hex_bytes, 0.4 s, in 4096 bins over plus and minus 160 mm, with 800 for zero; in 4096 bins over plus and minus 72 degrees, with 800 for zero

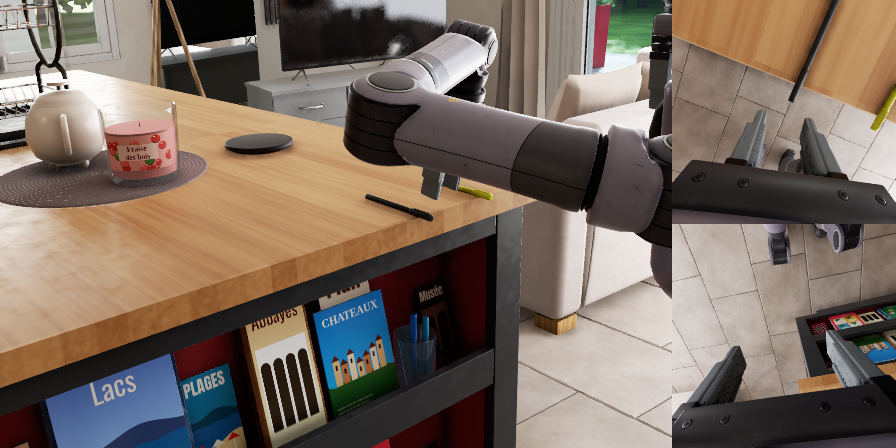R 506 237 1200, 0 100 0, -81 0 -59, 94. L 138 337 1130, -16 97 17, 66 -2 75, 40. Camera 1272, -2 33 94, 100 5 0

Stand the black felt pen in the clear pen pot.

8008008008008008000008518408517C688A92691E
